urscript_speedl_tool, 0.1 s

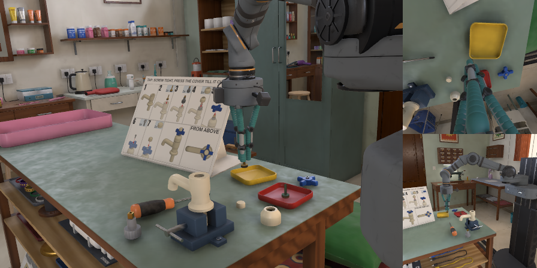R 93 284 891, -1 100 0, 36 0 93, 4. Base. Camera 365, -1 24 97, 100 6 0

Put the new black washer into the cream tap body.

speedl(in_tool([0.018, -0.229, -0.086, 0.00, 0.00, 0.00]), a=5)
rq_move(255)
set_base([0.000, 0.000, 0.00])
